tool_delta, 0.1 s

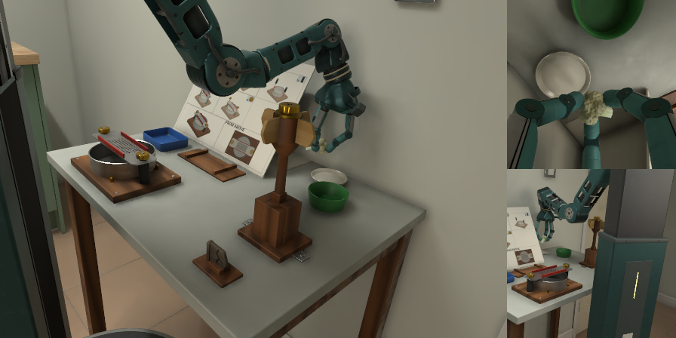R 186 312 837, -15 99 1, -97 -15 21, 25, tips 0 -19 153, 20 11 152, -18 10 152. Base. Camera 411, 3 42 91, 100 -7 0

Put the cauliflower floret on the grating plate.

R510517485496505466485t500505498i494496498m507496497 B500500500
